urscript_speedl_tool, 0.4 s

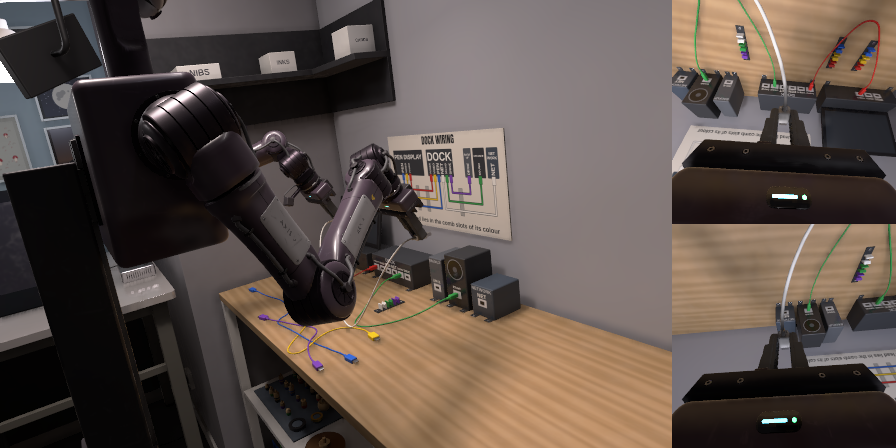R 147 278 1023, 44 86 25, -49 0 87, 15. L -41 279 1351, 46 85 26, -50 0 87, 15. Base. Camera 554, -3 22 98, 99 15 0

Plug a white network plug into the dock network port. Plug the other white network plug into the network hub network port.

speedl(in_tool([0.017, -0.001, 0.030, 0.00, 0.00, 0.00]), a=5) # right
rq_move(255) # right
speedl(in_tool([0.019, 0.000, 0.029, 0.00, 0.00, 0.00]), a=5) # left
rq_move(255) # left
set_base([0.000, 0.000, 0.000])
